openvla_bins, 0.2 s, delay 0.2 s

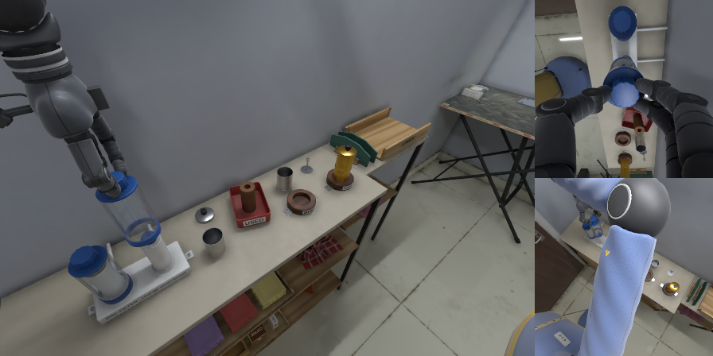R -278 -1 424, 2 75 67, -47 -58 66, 30, tips 0 -28 176, 15 25 178, -15 25 177. Base. Camera 620, -1 -74 -68

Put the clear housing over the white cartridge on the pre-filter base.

128 128 128 128 127 128 26 128 128 128 128 128 128 128 128 128 128 128 128
